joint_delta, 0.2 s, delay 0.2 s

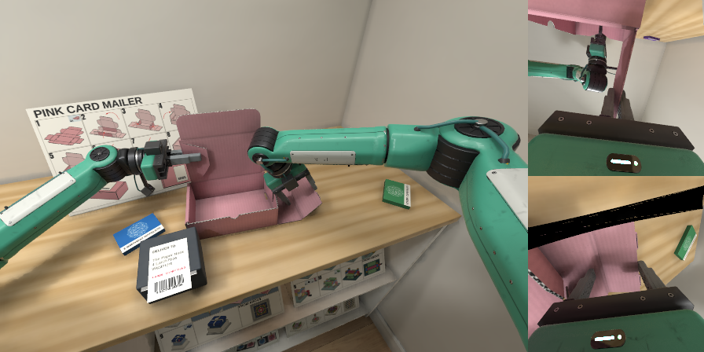R joints 96 12 -103 89 -100 106 -122, 602 -71 37, 15 -50 -85, 25 -82 52, 80. L joints 41 61 -38 106 145 -43 107, 592 214 168, 28 -96 -2, 96 28 4, 8. Torso joints 547. Base. Camera 133 6 489, 77 5 -64, 7 -100 0

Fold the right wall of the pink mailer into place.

R534429406470517509522492 L508501489497491499512492 T498 B500500500
